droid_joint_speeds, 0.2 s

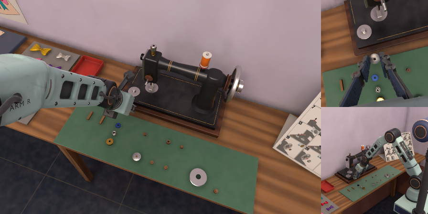R joints -6 37 -3 108 2 9 3, 630 25 76, 45 0 -89, -2 -100 -1, 26. Torso joints 378. Base. Camera 244 -183 750, 53 12 -84, 31 -95 6

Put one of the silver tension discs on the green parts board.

[0.00, 0.27, 0.03, -0.66, 0.02, 1.10, 0.03, 1.00, 0.000, 0.000, 0.000, 0.00]
